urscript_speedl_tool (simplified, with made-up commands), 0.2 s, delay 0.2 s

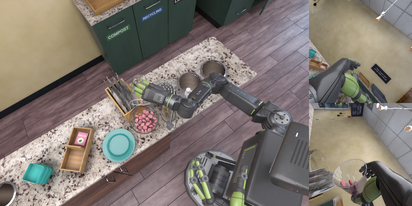R -107 696 385, -53 46 71, -75 -64 -14, 68, tips 14 6 125, 22 91 126, 4 86 125, -12 84 122, -27 86 109. L 128 473 38, 11 2 99, 98 17 -12, 96, tips 15 12 123, 21 -106 124, 4 -106 125, -13 -107 122, -28 -104 102. Camera 1019, -6 91 41, 100 7 0

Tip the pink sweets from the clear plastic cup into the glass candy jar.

right: speedl(in_tool([0.007, 0.005, -0.012, -0.08, -0.14, -0.09]), a=5)
right: rq_move(115)
right: set_thumb([0.000, 0.000, 0.000])
right: set_index([0.000, 0.000, 0.000])
right: set_middle([0.000, 0.000, 0.000])
right: set_ring([0.000, 0.000, 0.000])
right: set_little([0.000, 0.000, 0.000])
left: speedl(in_tool([0.000, 0.000, 0.000, 0.00, 0.00, 0.00]), a=5)
left: rq_move(0)
left: set_thumb([0.000, 0.000, 0.000])
left: set_index([0.000, 0.000, 0.000])
left: set_middle([0.000, 0.000, 0.000])
left: set_ring([0.000, 0.000, 0.000])
left: set_little([0.000, 0.000, 0.000])
